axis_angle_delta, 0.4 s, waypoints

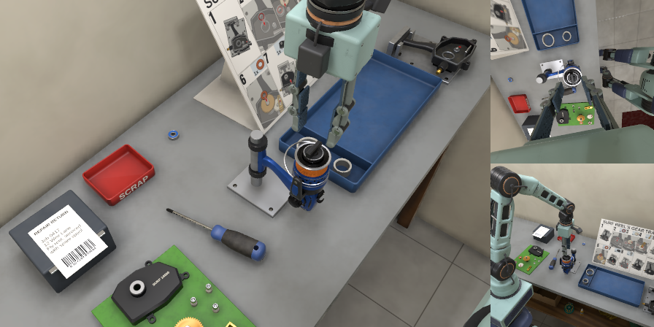R 399 -123 242, 0 0 -100, -99 -17 0, 44. Base. Camera 138 285 746, 44 -44 -78, -72 -69 -2

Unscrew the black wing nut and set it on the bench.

position: -0.1 0.0 -1.1; rotation: 0.00 0.00 -1.00 27.3
base: 0.0 0.0 0.0
